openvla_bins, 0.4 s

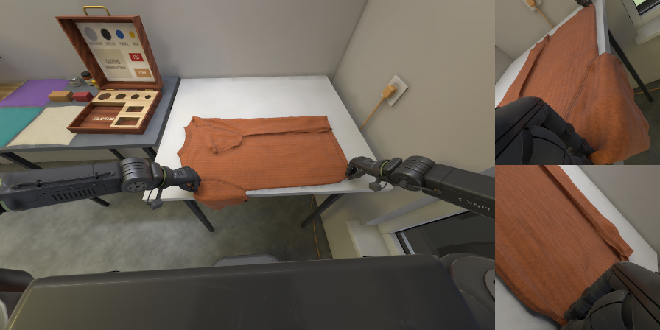R 377 38 613, -1 52 85, -31 -81 50, 0, tips 13 31 106, 17 44 106, 3 42 106, -11 39 102, -23 40 92. L -186 83 581, 3 54 84, -84 47 -27, 0, tips 12 -31 106, 20 -41 105, 4 -43 106, -11 -39 102, -23 -40 92. Base. Head -3 56. Camera 1324, 0 -56 -83

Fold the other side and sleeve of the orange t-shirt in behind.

128 127 127 127 130 130 0 128 128 128 128 128 128 128 128 128 128 128 128 128 128 128 127 114 117 125 125 130 0 128 128 128 128 128 128 128 128 128 128 128 128 128 128 128 128 128 128 128 128
